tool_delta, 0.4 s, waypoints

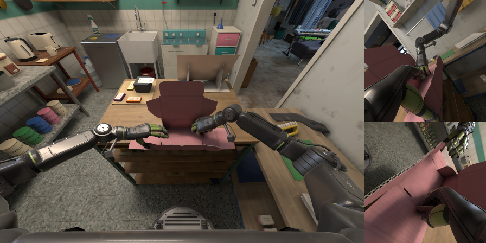R 117 547 413, 6 94 34, -100 8 -5, 14, tips 14 43 122, 23 54 119, 4 90 125, -13 91 122, -27 83 109. L -122 499 320, 56 82 8, -80 56 -21, 96, tips 15 12 123, 21 -106 124, 4 -106 125, -13 -107 121, -28 -105 102. Base. Head 0 48. Camera 564, 0 74 67, 100 0 0

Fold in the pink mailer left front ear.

R507499519503502498486t504521491i498489495m501507502r500500500l500501500 L471477507497506506500t499501500m500499500r500500500 B500500500
